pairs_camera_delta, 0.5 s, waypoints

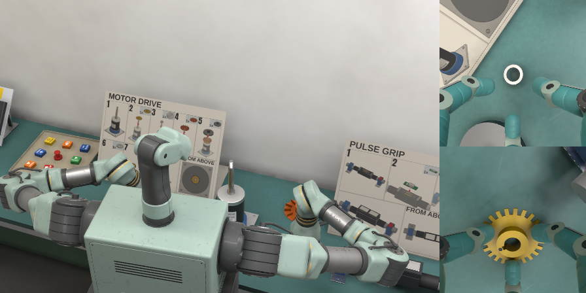R 243 323 1907, 1 78 62, -11 62 -78, 44, tips 0 -30 146, 26 15 147, -26 15 147. L -203 156 2021, 35 40 85, 73 45 -52, 44, tips 0 30 147, 26 -15 147, -26 -15 147. Base. Camera 2258, -1 -78 -62

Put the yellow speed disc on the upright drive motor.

R: position x=+0 y=+3 z=+2 rotation rx=+0.1 ry=-0.1 rz=+0.0 grip=-11 thumb thumb_x=+0 thumb_y=+5 thumb_z=-1 index index_x=-7 index_y=-4 index_z=-2 middle middle_x=+7 middle_y=-4 middle_z=-2 | L: position x=+0 y=+0 z=+0 grip=+1 thumb thumb_x=+0 thumb_y=-1 thumb_z=+1 index index_x=+0 index_y=+0 index_z=+0 middle middle_x=+0 middle_y=+0 middle_z=+0 | base forward=+0 left=+0 turn_left=+0.0
